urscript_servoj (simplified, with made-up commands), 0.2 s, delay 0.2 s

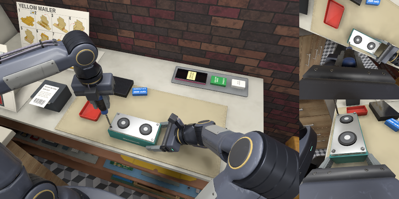R joints 2 33 1 113 48 49 49, 411 -35 826, -4 81 -58, 100 5 0, 90. L joints -1 10 34 95 -22 89 -120, 368 124 1021, 0 0 -100, 38 -93 0, 29. Torso joints 385. Base. Camera 69 -184 1542, 56 25 -79, 37 -93 -4
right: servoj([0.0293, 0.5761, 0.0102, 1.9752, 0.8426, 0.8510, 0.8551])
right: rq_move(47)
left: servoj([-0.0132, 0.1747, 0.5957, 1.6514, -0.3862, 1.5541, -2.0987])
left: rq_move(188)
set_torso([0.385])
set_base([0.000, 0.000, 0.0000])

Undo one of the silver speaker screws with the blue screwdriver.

right: servoj([0.0269, 0.5779, 0.0097, 1.9762, 0.8416, 0.8461, 0.8564])
right: rq_move(70)
left: servoj([-0.0929, 0.1675, 0.5056, 1.6562, -0.3723, 1.5448, -1.2501])
left: rq_move(254)
set_base([0.000, 0.000, -0.0001])
